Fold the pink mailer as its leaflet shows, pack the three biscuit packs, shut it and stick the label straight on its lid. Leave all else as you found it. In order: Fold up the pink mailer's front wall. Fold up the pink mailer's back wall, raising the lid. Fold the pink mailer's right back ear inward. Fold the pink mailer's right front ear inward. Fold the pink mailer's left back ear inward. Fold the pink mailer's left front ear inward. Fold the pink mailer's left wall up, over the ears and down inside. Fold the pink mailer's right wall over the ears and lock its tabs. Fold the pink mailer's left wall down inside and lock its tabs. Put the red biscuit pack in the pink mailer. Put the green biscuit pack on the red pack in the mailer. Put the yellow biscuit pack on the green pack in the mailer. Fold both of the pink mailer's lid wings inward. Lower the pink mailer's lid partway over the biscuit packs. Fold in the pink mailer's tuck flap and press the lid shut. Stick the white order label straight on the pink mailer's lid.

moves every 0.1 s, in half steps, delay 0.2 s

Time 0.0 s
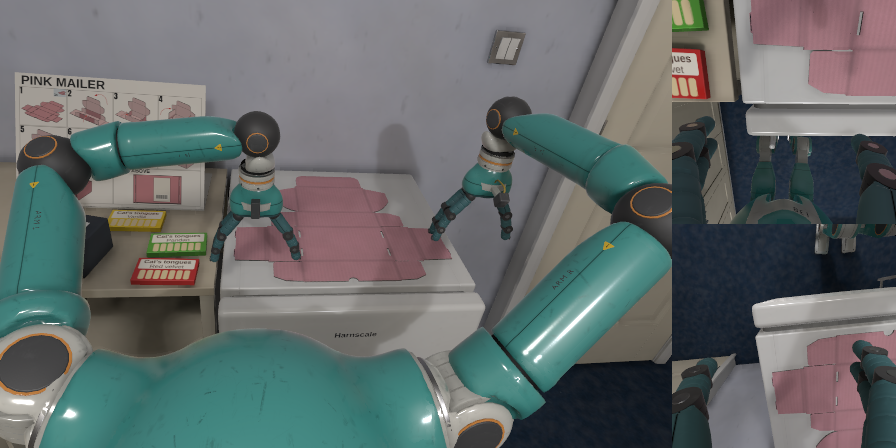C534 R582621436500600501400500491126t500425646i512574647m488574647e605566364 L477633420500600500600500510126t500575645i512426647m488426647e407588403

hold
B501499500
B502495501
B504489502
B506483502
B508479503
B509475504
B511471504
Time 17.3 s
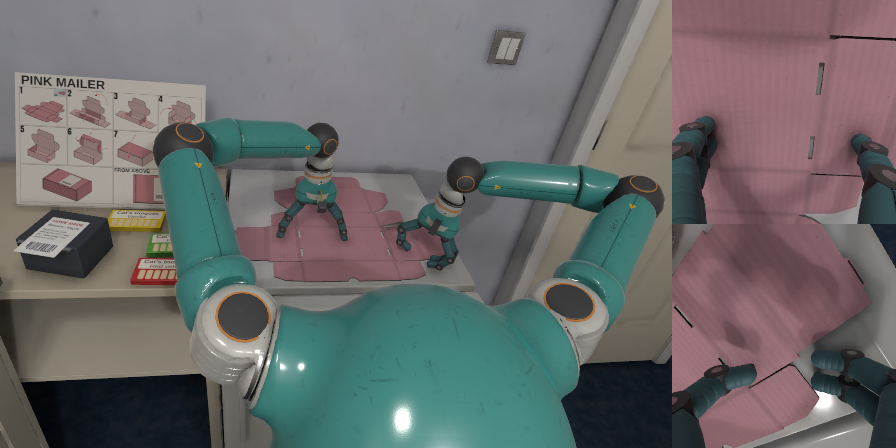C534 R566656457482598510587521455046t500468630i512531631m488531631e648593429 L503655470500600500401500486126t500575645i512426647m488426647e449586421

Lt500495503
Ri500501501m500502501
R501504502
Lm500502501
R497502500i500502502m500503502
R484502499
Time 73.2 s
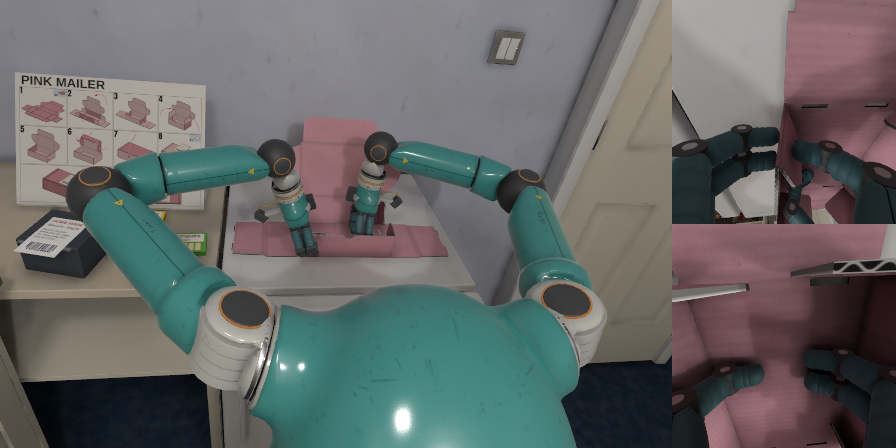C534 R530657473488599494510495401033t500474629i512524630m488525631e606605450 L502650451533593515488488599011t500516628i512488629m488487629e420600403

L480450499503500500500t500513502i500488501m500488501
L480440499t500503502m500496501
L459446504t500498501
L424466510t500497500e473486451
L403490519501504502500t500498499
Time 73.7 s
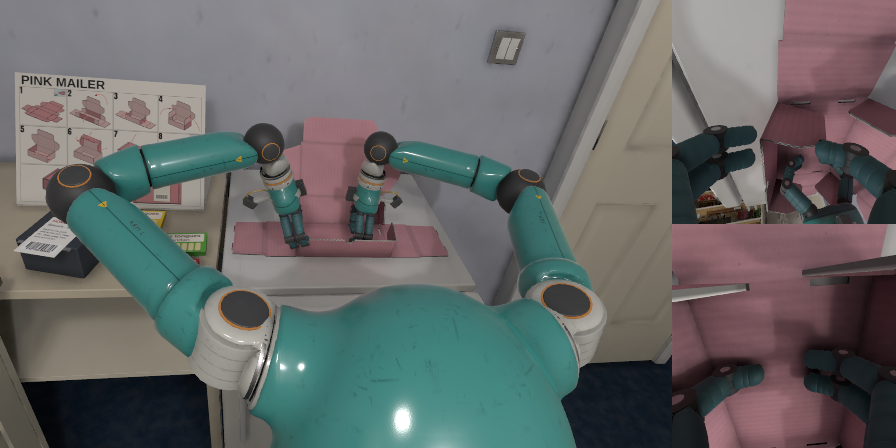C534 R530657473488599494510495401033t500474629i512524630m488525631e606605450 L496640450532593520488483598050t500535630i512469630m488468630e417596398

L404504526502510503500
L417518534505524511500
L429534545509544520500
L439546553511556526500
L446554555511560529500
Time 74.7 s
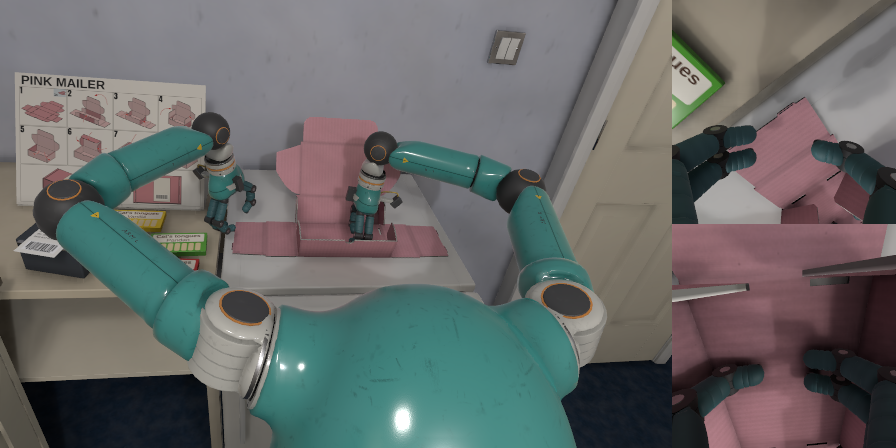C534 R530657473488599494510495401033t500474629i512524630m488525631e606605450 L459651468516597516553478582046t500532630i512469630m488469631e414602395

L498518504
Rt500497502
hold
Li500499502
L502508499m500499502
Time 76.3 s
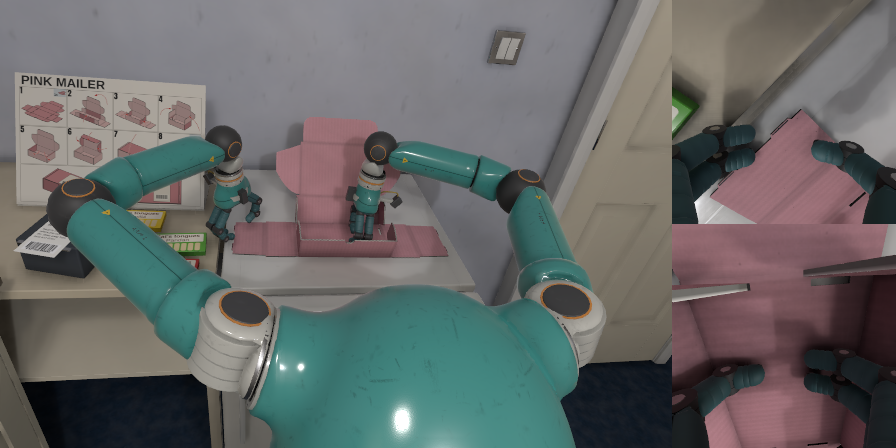C534 R530657473488599494510495401033t500475629i512525630m488525631e606605450 L461657470507598516562483577048t500532630i512468632m488467632e416603399

L520474501496500532500i500501499m500502499
L524472503495498535500m500503499
L530470504496498537500m500505498
L537472504496498539500e564472550
Ri500511506 L534478500502508523500m500507498e540470526
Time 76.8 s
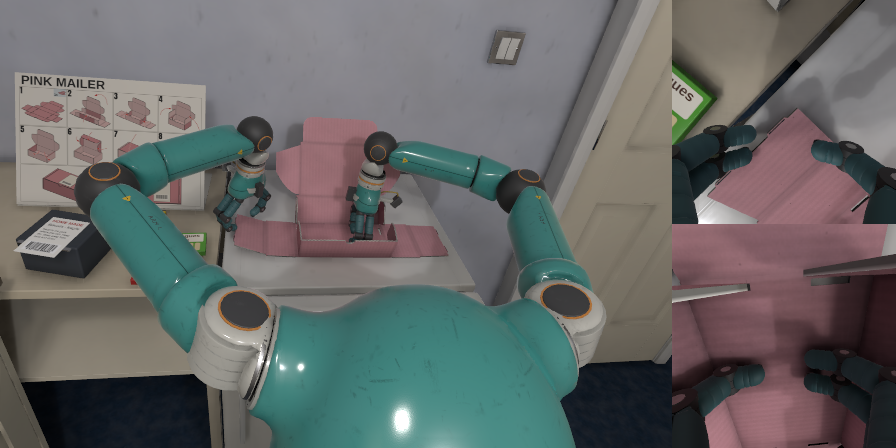C534 R530657473488599494510495401033t500475629i512525630m488525631e606605450 L463650470483598513564501577048t500532630i512469631m488464632e424599408

L524486493510524490500m500508497
L515492487517536466500m500509497
Rt500496502 L511494485520540459500m500509497
Ri500510506 L514494488522542458500
L515496487521542456500
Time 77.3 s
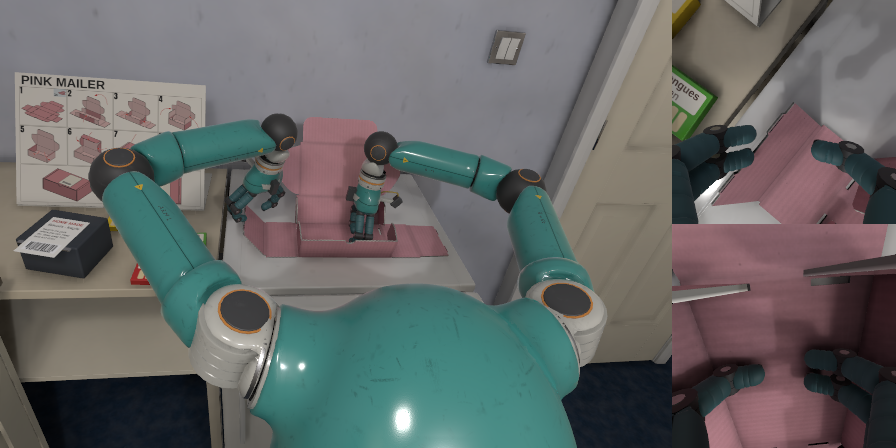C534 R530657473488599494510495401033t500475629i512525630m488525631e606605450 L468645470479595522575501566047t500532630i512469631m488467630e426594408

L515498487519542455500
L515500487518544456500m500504501
L514502488521544456500
L510496490522542458500m500501502
L507494493522540458500m500500502
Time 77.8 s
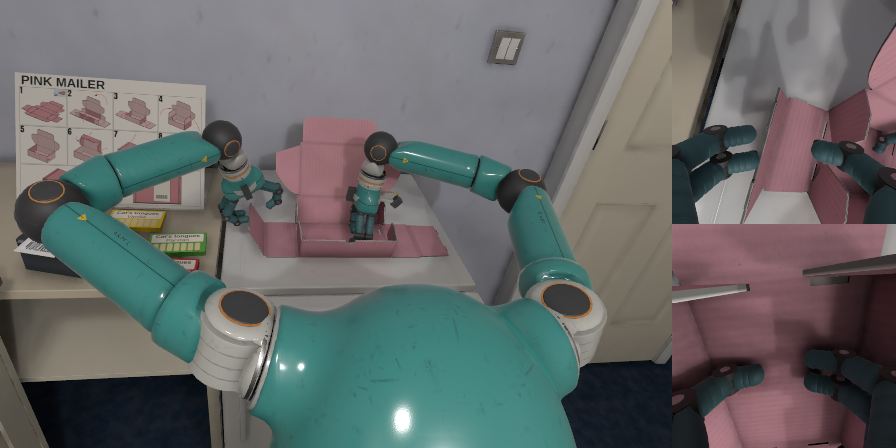C534 R530657473488599494510495401033t500474629i512525630m488525631e606605450 L472643467528588538587460529044t500532630i512469631m488472628e410599387

Ri500510506 L508496494520540459500e487518470
L512490496518536463500m500500501e492516486
Rt500497502 L522474499515528472500m500499501
L537458504510518486500m500499500
L553444506503506500500m500499500
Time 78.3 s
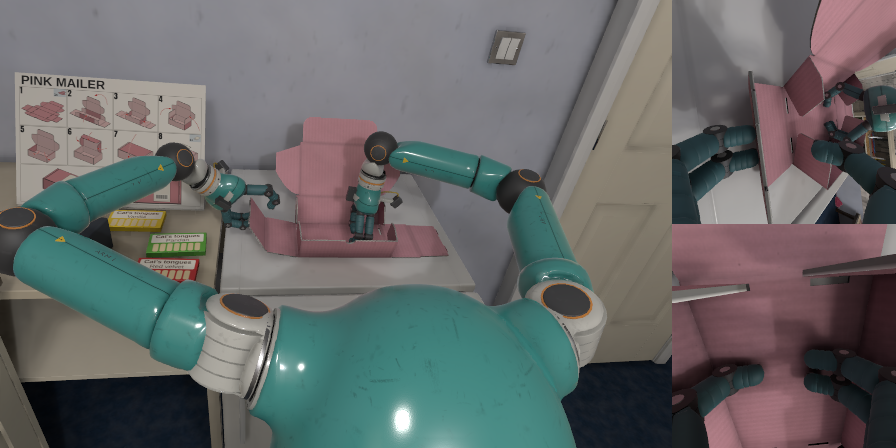C534 R530657473488599494510495401033t500474629i512525630m488525631e606605450 L476641464570563534569429489045t500532630i512469631m488471631e405604377

L566444507500500507500
L577458509499500506500
Ri500509506 L583480510499498506500
L587500512498496511500
L587516512497494517500
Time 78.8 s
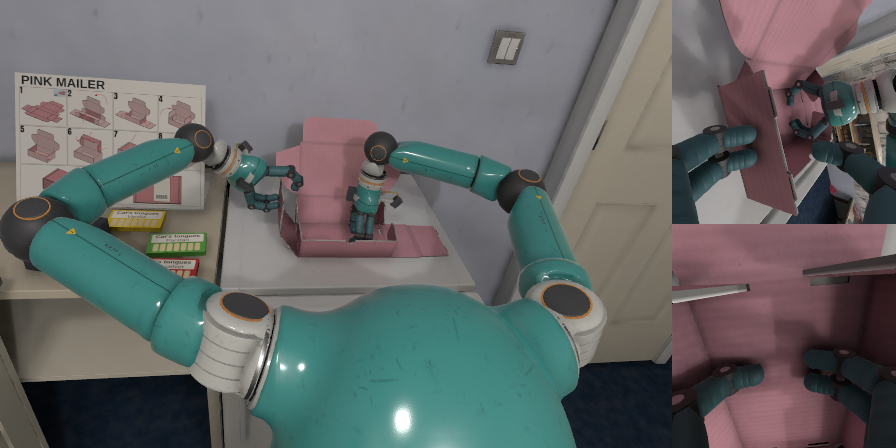C534 R530657473488599494510495401033t500474629i512525630m488525631e606605450 L491628466574560531567428481046t500532630i512469631m488469631e408603386

L584530512496490522500m500499500e550476568
L538514505500496510500e521486527
L465478495502506482500m500498500e472512464
L404468489504512463500e442528418
L378482490505512462500
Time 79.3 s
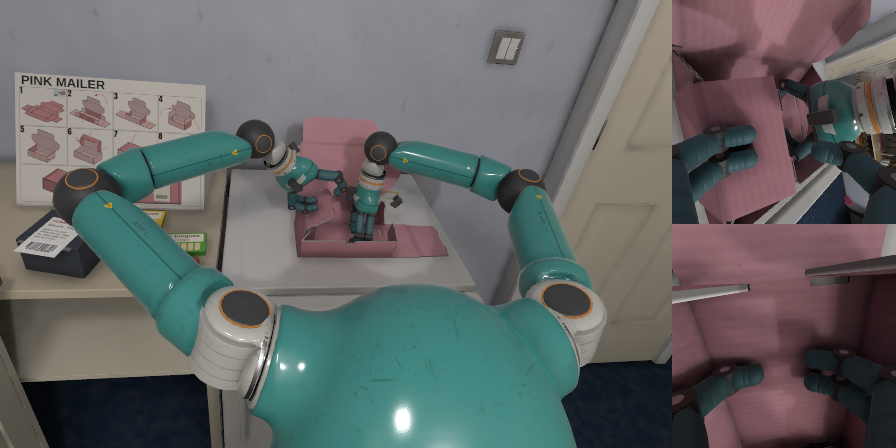C534 R530657473488599494510495401034t500474629i512525631m488525631e606605450 L510630468564569533576437485046t500532630i512469631m488470630e418599400

Rt500498502 L377502489505512465500m500499501
L377514489504512468500
L388540491504510470500
L409572493503508473500m500501500
L441572495503508480500
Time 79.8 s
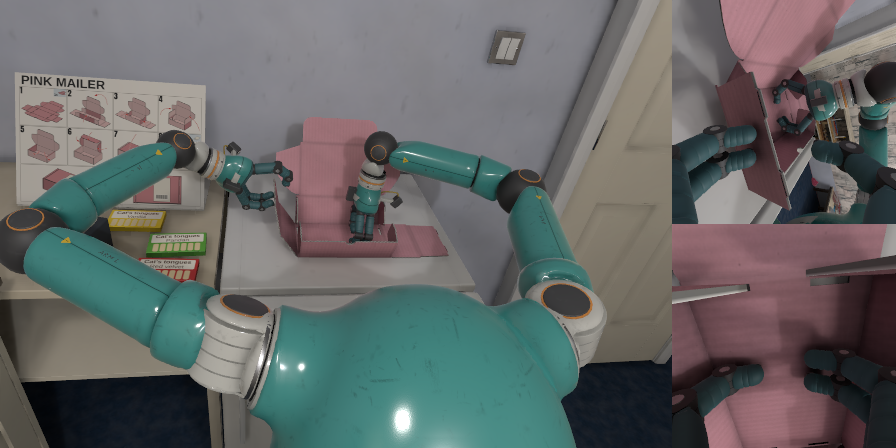C534 R530657473488599494510495401034t500474629i512525631m488525631e606605450 L482627464585545527551417476047t500532630i512469631m488468631e405607380

L474538498501504492500
Ri500508506
L501502502
hold
R500494500t500499501 L501474502497496510500
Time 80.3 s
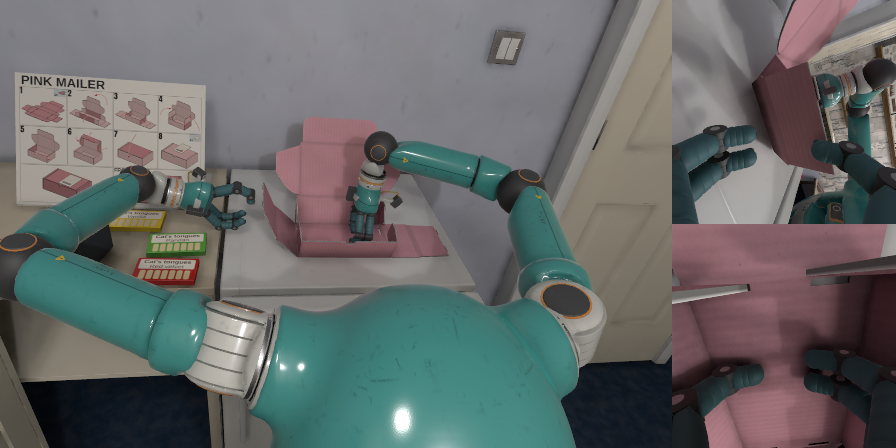C534 R530657473488599494510495401034t500474629i512525631m488525631e606605450 L469638462592532523538412472046t500532630i512469631m488469631e403614376

R500448500i500508505 L503422500495490528500
R504406499 L519396499496484542500
R514390500t500501499i500496497 L547408501495482548500
R534408503i500493495 L577436509495482548500e526458555
R564430511i500493496 L605458517495482548500e540458582
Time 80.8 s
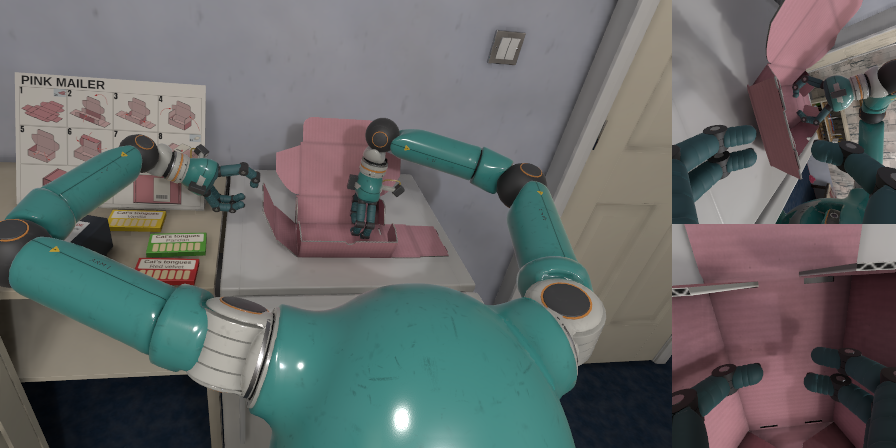C534 R530647473488599493510495401038t500473630i512532636m488525631e606600449 L470626462583549528555419477046t500532630i512469631m488469631e404605374

R588450514501500504500 L619476519493482549500
R600466513499500513500i500498499 L619488519494480553500
R600488513496500530500 L609508523493478559500
R598510514497498551500 L600530527493478566500
R598524514497498566500e650550424 L590550527491478567500
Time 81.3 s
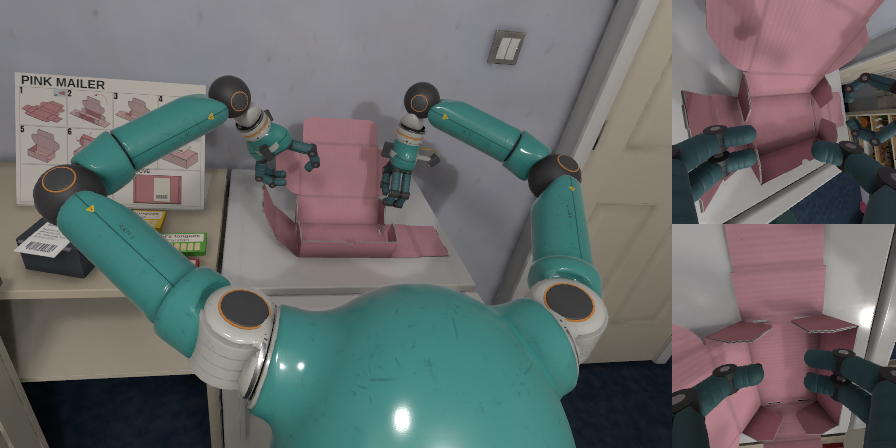C534 R548629475483598494510495401034t500474629i512525631m488525631e620593445 L495616467547581535588452493046t500532630i512469631m488469631e418594398

R597526513496500571500e634552413 L578564524493480563500
R573518510497500556500e590536430 L554582518496486547500
R533510506500500527500e539514465 L527602510498492521500
R502502503e509504491 L502614503
Re500500500 L497614500
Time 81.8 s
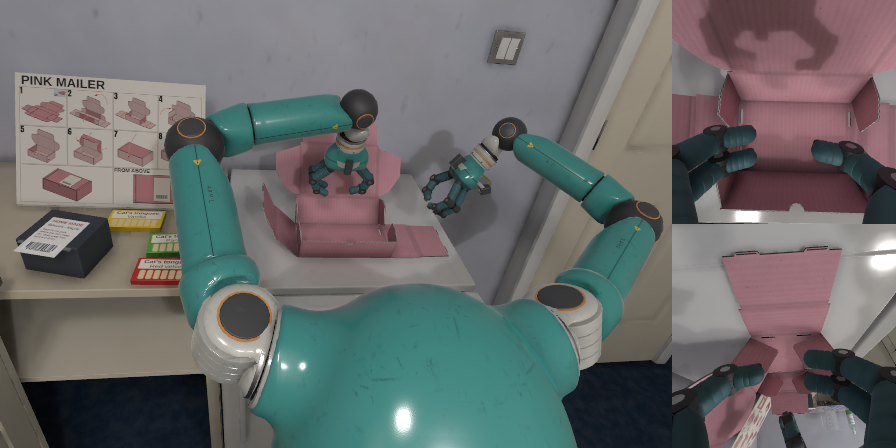C534 R572633479436576491512499401033t500474629i512525631m488525631e654605427 L516630474491594532599506512046t500532630i512469631m488469631e455584423

L502600499
L503576500
L500550500
L499522498
hold
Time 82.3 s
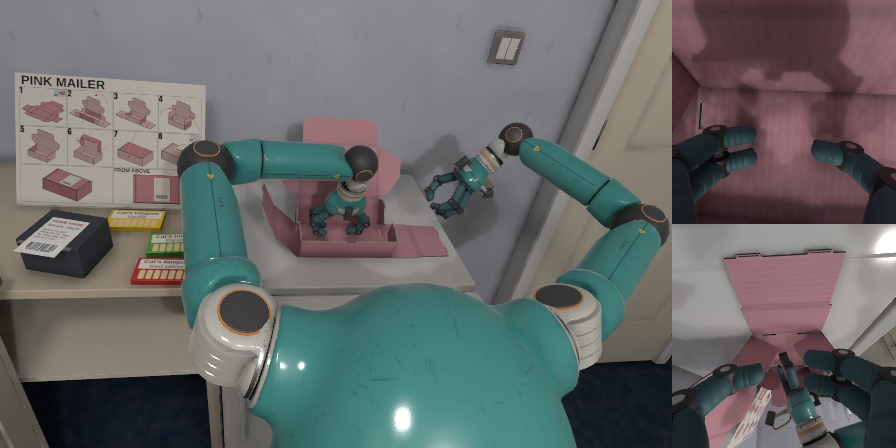C534 R572633479433574491513500401033t500474629i512525631m488525631e655605426 L517657474488594532599508513046t500532630i512469631m488469631e455596427

hold
Rt500497502i500503502m500503502 Lm500500502
Rt500479509i500521510m500521510 Lt500501502m500500503
Rt500454509i500550510m500550510
Rt500438499i500567498m500567498
Rt500445487i500556487m500556487 Lt500501502m500500503
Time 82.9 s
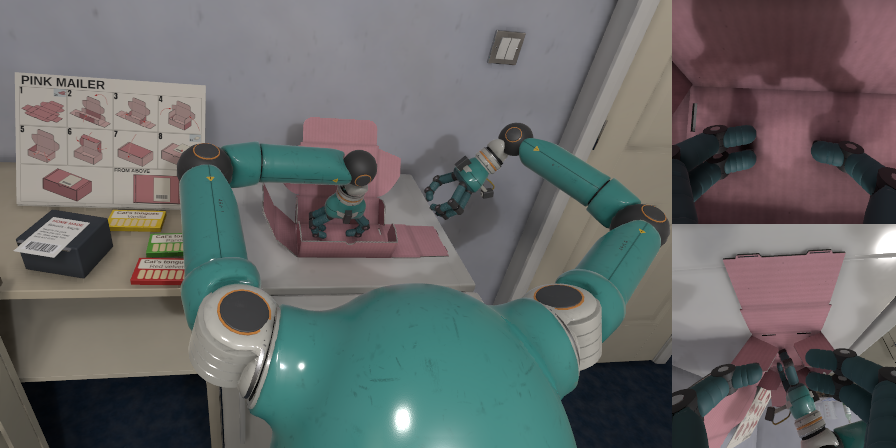C534 R572633479434574491513500401044t500469633i512530635m488530635e655605426 L517658474489594532599507513046t500532628i512469631m488469629e455597427

Rt500467486
Rt500485491i500512492 Lm500500504
hold
hold
R476532497499502508500 Lt500501502m500499504
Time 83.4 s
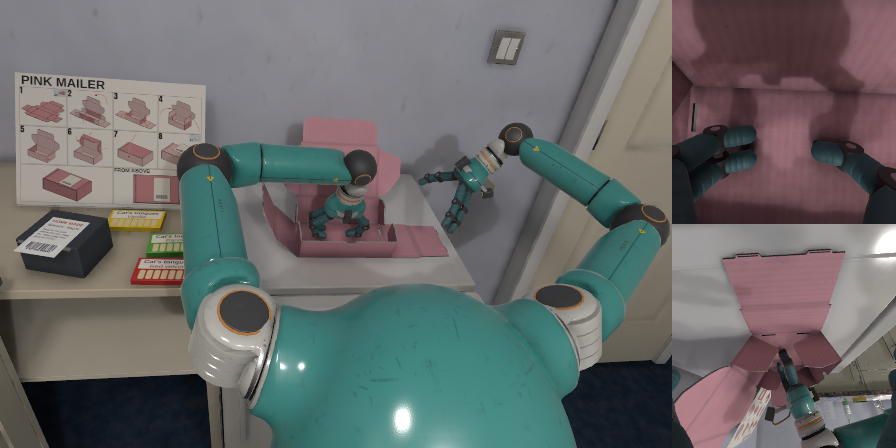C534 R572633479434574491513500401126t500400627i512601630m488601630e655605426 L517658474489594532599507513046t500532629i512469631m488469629e455597427

R452564495498502518500
R441578493497500520500 Lt500501502
R438570492498500518500
R433562491499500516500
R428550492499500513500 Lm500498504
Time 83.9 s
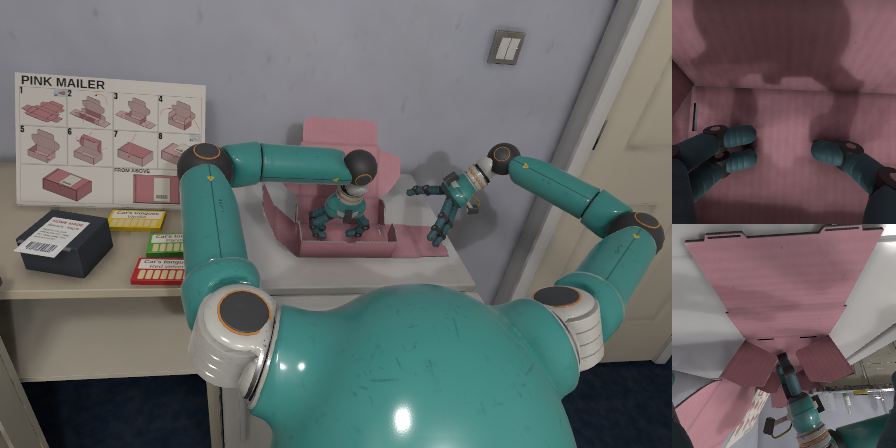C534 R564644478427567491512500401126t500398626i512602628m488602629e655611427 L517657474489594532599508513046t500532629i512469631m488469630e455597427

R435528494
R447510494500500503500
R469500497 Lt500502502
hold
hold
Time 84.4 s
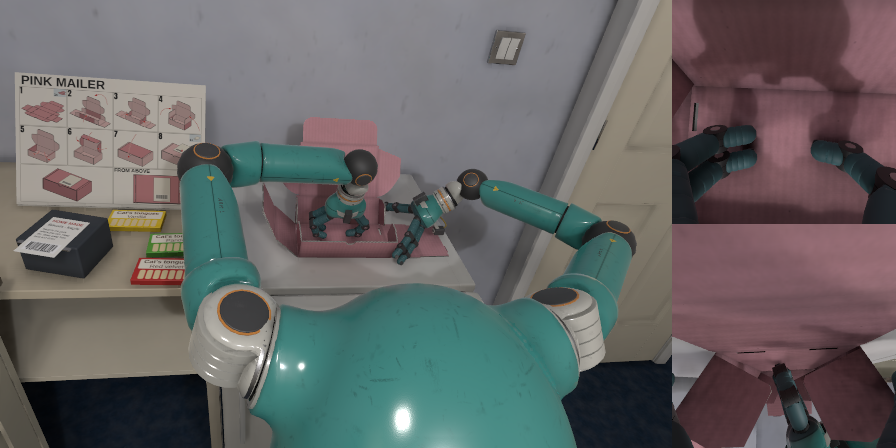C534 R546654476421560490512500401126t500398626i512602628m488602629e649619433 L517657474489594532599508513046t500532630i512469631m488469630e455597427

R496500501
Rt500505503i500495503 Lm500498503
R496496501t500512510i500487508
R494492502t500512510i500487509 Lt500503501
R492490503t500512509i500488508
R492488503t500506504i500490507
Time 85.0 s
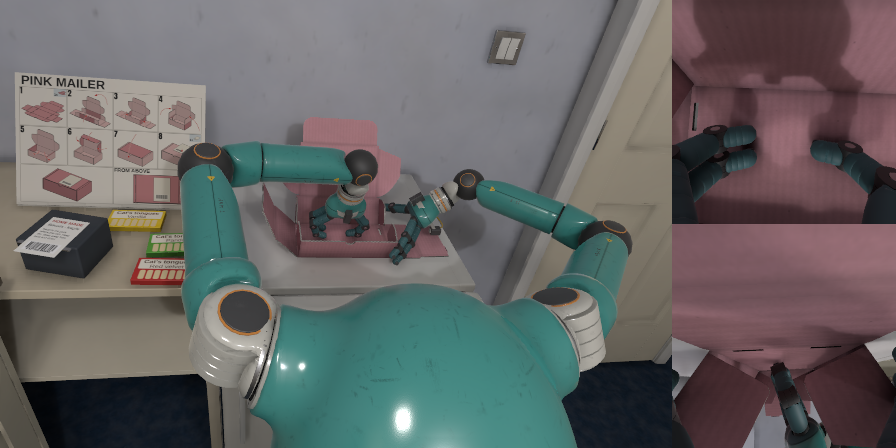C534 R545654475421560489513500401126t500402629i512597632m488602628e648620433 L517657474488594532599508513045t500531630i512469631m488469631e455597427

R493490500t500499499
R492492499t500503502i500496502m500497503 Lt500504502
Rt500504503m500496503
Rt500506504
R494496502t500504502m500497502
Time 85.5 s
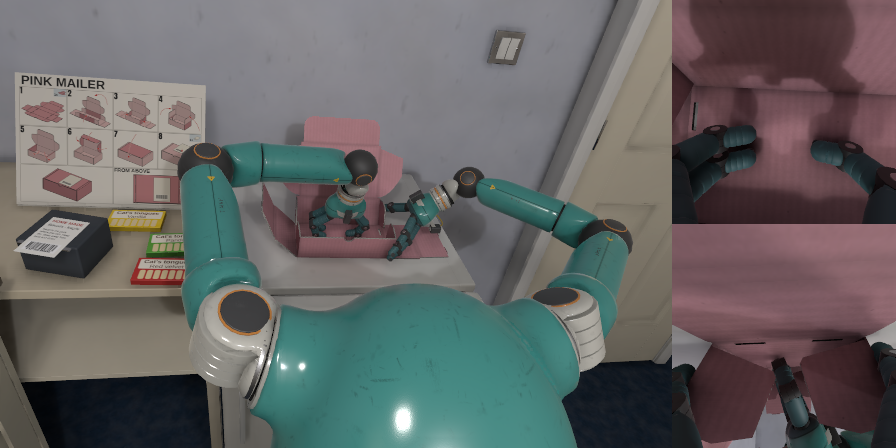C534 R545652475421560490512500401126t500410635i512586640m488602629e648619433 L517657474488594532599508513046t500532629i512469631m488468630e455597427

Rm500499501
hold
hold
Lt500504502
Lm500499504
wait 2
R500498500500500500500
R506500498500502500500
R506500501
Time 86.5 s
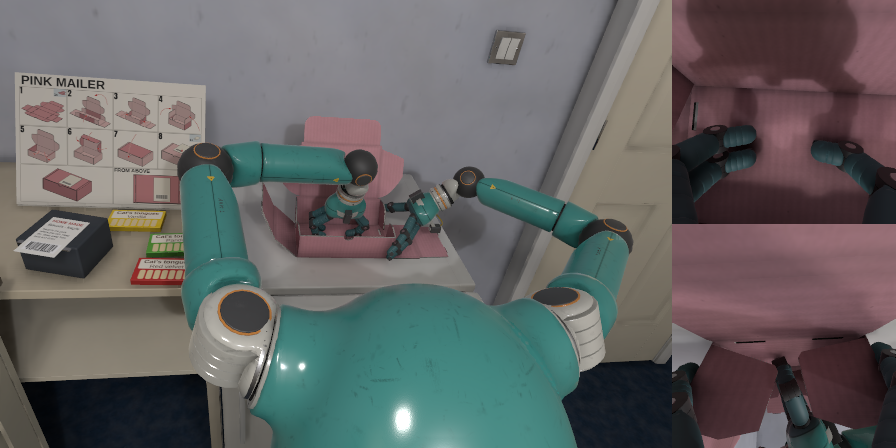C534 R545652475421560491512500401126t500413637i512586640m488601630e648619433 L517657474488594532599508513046t500532629i512469631m488468630e455597427

R504502502i500497501m500498501 Lt500503502
Rt500502502m500498502
R501502502t500503502i500496502m500498502
R498500501t500504502i500496502m500497502
R496500501t500505503i500495503m500496503 Lt500502502m500498504
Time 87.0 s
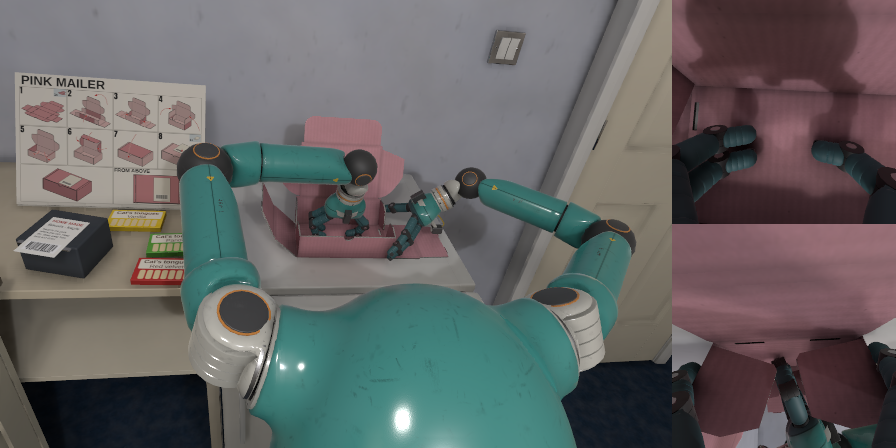C534 R546652475420560491511500401126t500414638i512583640m488599632e649619432 L517657474488594532599508513046t500532629i512469631m488469630e455597427

R494500502t500505503i500495503m500496503
R494500502t500505503i500494503m500496503
R493500500t500506503i500492504m500495503
Rt500507503i500491504m500495503
R491500501t500507503i500490504m500495502
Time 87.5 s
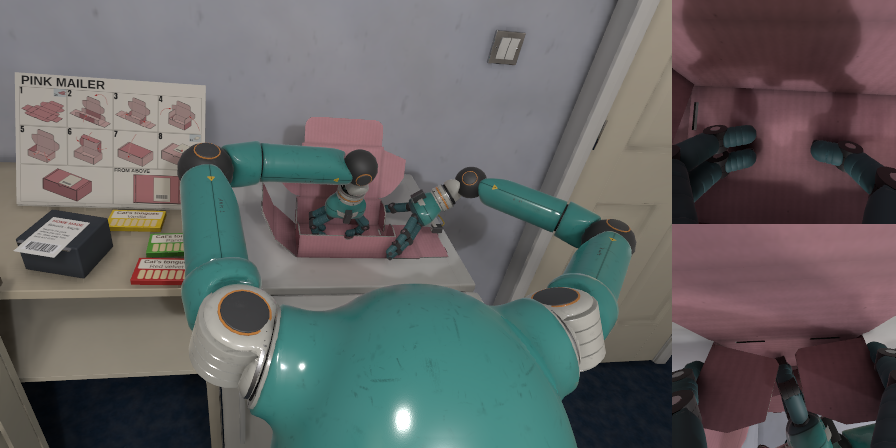C534 R545652475420560492511500401126t500417640i512582641m488595634e649619433 L517657474488594532599508513046t500532629i512469631m488468631e455597427

Rt500507503i500489504m500496502
Rt500510505i500486506m500494503
R493502500m500494504
Rt500509504i500486506m500493503
Rt500510504i500483507m500493503 Lt500502502
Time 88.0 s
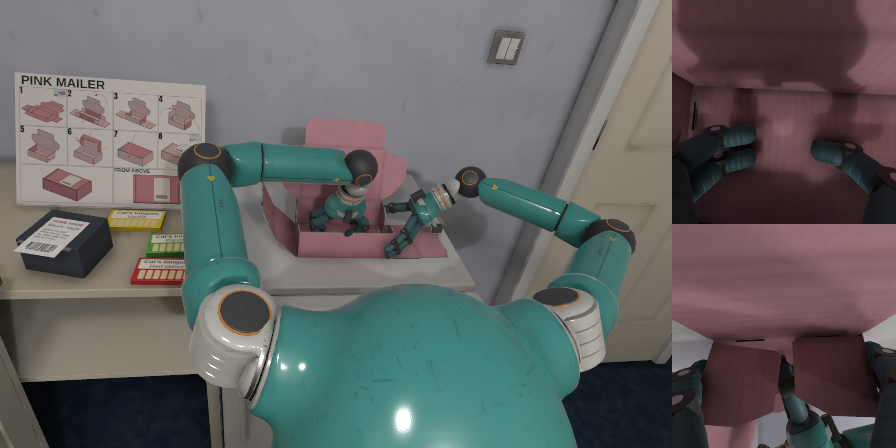C534 R545651475420560492511500401126t500423643i512579643m488588638e649618433 L517657474488594532599508513046t500532629i512469631m488468631e455597427

Rt500510504i500482507m500493503
Rt500511504i500480507m500493503 Lm500499503
Ri500479507m500493503
Rt500506503i500485506m500496502 L499502496
Rt500503501i500488505m500499501 L499456488499502498500
Rt500501500i500490504m500501500 L500406483500504500500t500503501m500499502e496448483
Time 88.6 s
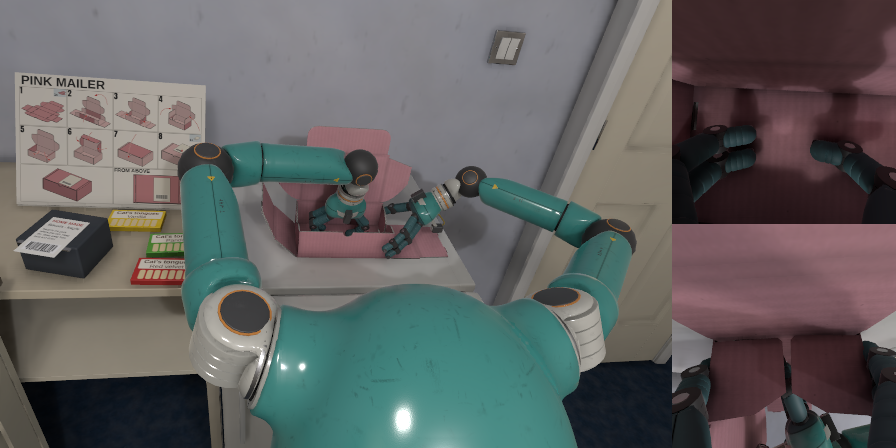C534 R545651475421560491511500401126t500428646i512577644m488580642e649618433 L517657474488594532599508513046t500531630i512469631m488468631e455597427

Rt500499500i500493503m500503499 L502378482t500499499i500502499m500502499e502432479
Rt500498499i500495502m500505497 L496382481502502496500t500499498i500500499m500500498
Ri500495502m500506496 L475396481501504487500t500498499i500501500m500499500
Rt500499500i500496502m500506497 L446416479500508473500t500497499i500502500m500501500
Rt500499500m500504498 L413440478505512455500t500496499i500504499m500503500
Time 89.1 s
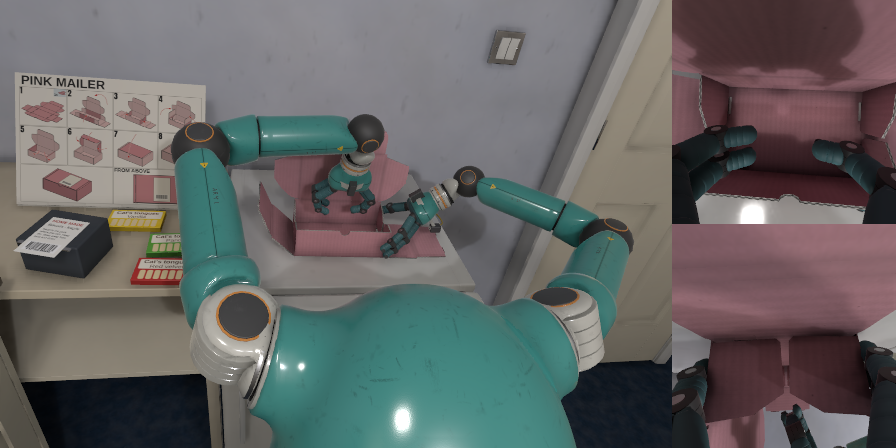C534 R544651475420560491511500401126t500423644i512576645m488582641e648619433 L517635470490594533599507511047t500533630i512470630m488468632e454585423

L390460479506516442500i500503499
Ri500497501m500501499 L381472481507520437500t500502500i500498500m500500498e346552368
L383484487507522434500
Rt500503501i500496502m500499500 L388498493506524432500i500497501m500499499
Rt500505502i500494502m500497501 L394518502506524432500
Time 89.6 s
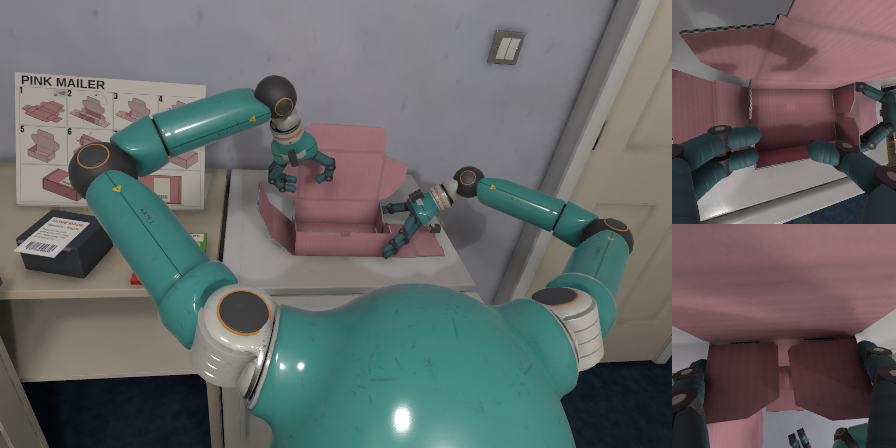C534 R544651475421560491511500401126t500421643i512577645m488588638e649619433 L495619464533588535594465498041t500529629i512472630m488470632e420590400

Rt500508503i500491503m500495503 L410542504508524435500
Rt500509504i500490504m500495503 L432568504509520440500
Rt500510504i500489504m500495503 L457598501506518447500e488558489
L477600499504514458500e495556506
Rt500507503 L494560499504508478500
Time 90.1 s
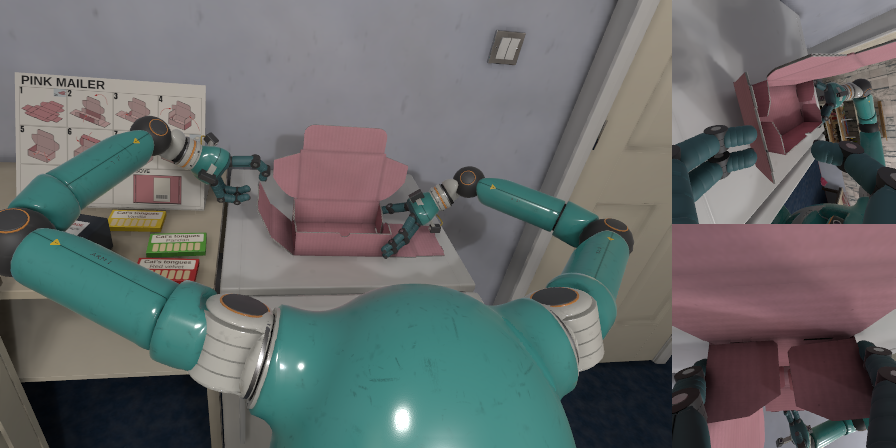C534 R544651475420560491511500401126t500424644i512575646m488584639e649619433 L471626463582549528556420477046t500532629i512469630m488469631e404605375

Rt500504502i500491503m500501500
Rt500502501i500493503m500503499 L502500499
Rt500501500i500494502m500504498
Rt500500499i500495502m500504498
Rt500499500i500496502m500504498
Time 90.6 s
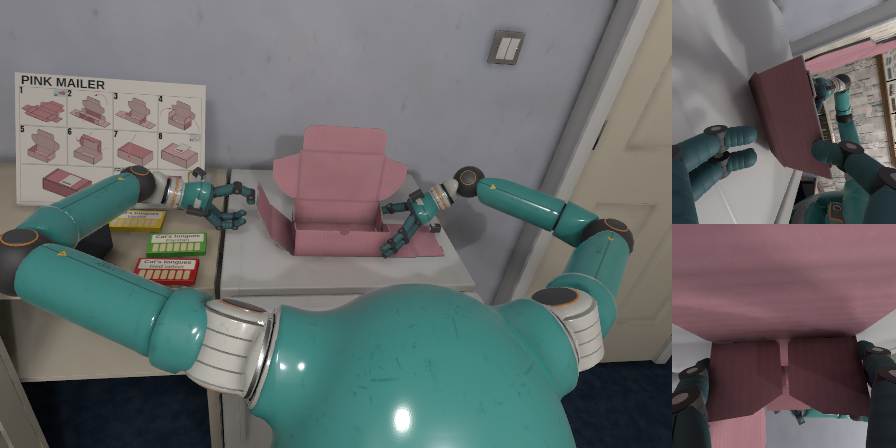C534 R544651475420560491511500401126t500424645i512575646m488583641e649619433 L469638462592532523537412472046t500532629i512469630m488469631e404612376

Rt500499500i500497501m500503498 L502498496
Ri500497501
Ri500497501m500502499
hold
Rt500503501i500496502m500499500
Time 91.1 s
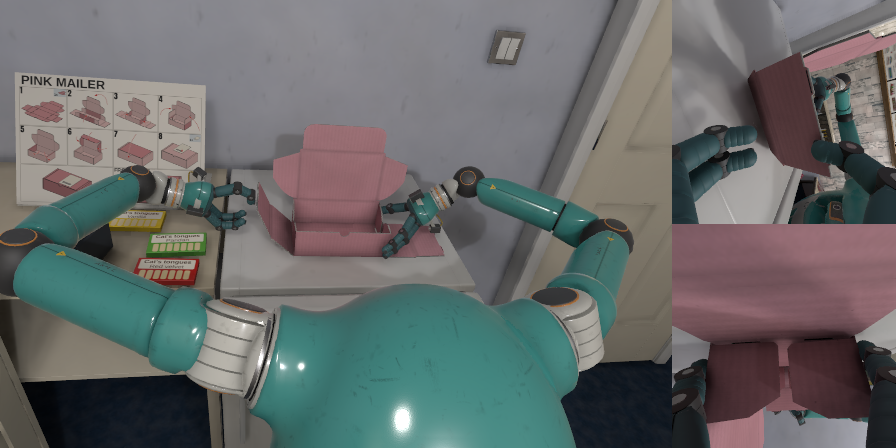C534 R544651475421560491511500401126t500421643i512576646m488587638e649619433 L469638462592532523538412472046t500532629i512469630m488469631e404612376

Rt500505502i500494502m500497501
Rt500504502m500494505
Rm500494505
hold
Rm500491505
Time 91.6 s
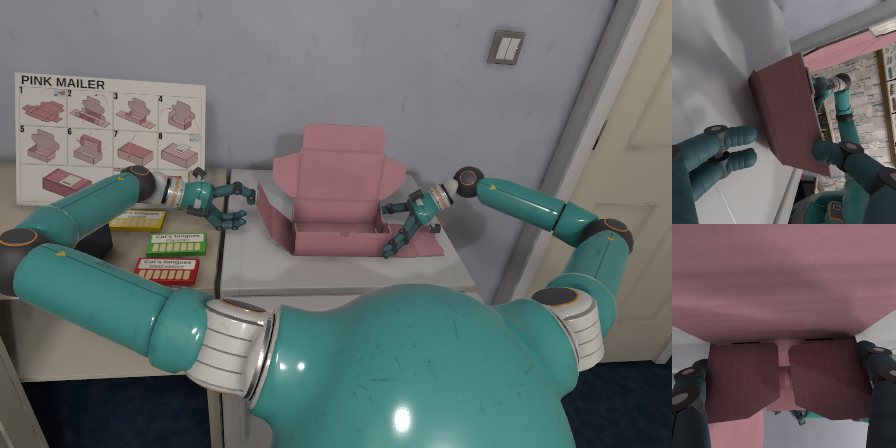C534 R544652475421560491511500401126t500422644i512576645m488586639e649619433 L469638462592532523538412472046t500532629i512469630m488469631e404612376

Rm500492505
hold
Rm500493504
hold
hold
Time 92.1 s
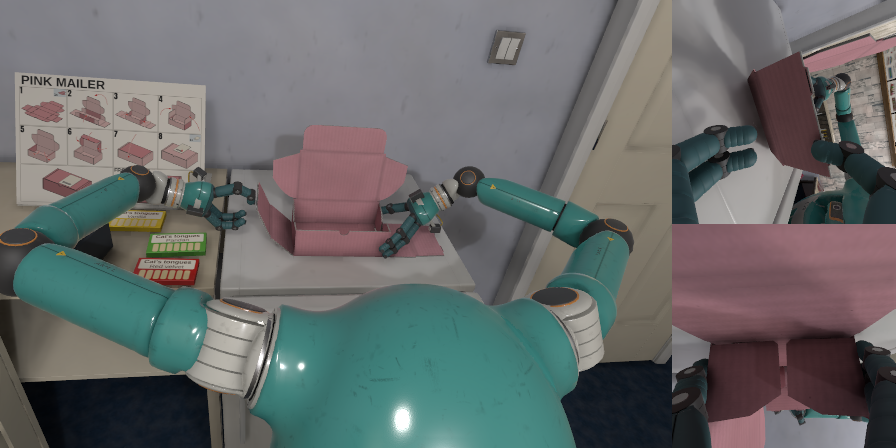C534 R544651475420560491511500401126t500422644i512574646m488579644e649619433 L469638462592532523538412472046t500532629i512469630m488469631e404612376

hold
Rt500502501i500498501m500499500 L526510509
Rt500501500i500499500m500499500 L550520516
Rt500499499i500501500m500501499 L565516516
Rt500498499i500503499m500503499 L567506509
